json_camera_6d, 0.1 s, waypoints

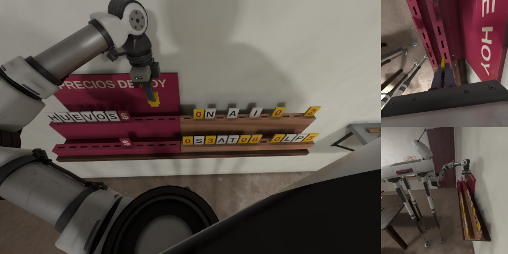R -136 -108 498, 1 62 79, -2 -79 62, 5. Base. Head -23 52. Camera 1428, 0 -61 -79
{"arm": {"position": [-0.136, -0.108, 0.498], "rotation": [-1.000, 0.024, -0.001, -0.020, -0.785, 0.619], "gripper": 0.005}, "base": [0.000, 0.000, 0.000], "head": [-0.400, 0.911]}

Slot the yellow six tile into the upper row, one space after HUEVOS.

{"arm": {"position": [-0.187, -0.098, 0.508], "rotation": [-1.000, 0.021, -0.011, -0.023, -0.784, 0.620], "gripper": 0.000}, "base": [0.000, 0.000, 0.000], "head": [-0.383, 0.908]}
